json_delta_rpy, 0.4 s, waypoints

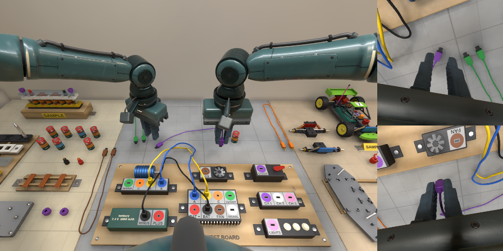R 461 -92 919, 0 -1 -100, 0 100 -1, 12. L 515 115 884, 0 -1 -100, 53 85 0, 21. Base. Head 0 43. Camera 112 0 1296, 73 0 -68, 0 -100 0

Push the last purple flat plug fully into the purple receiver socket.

{"right": {"position": {"x": 0.2, "y": 0.0, "z": -0.1}, "grip": 0.00}, "left": {"position": {"x": 11.4, "y": -2.9, "z": -71.3}, "rotation": {"roll": 0.1, "pitch": 0.2, "yaw": -6.0}}}
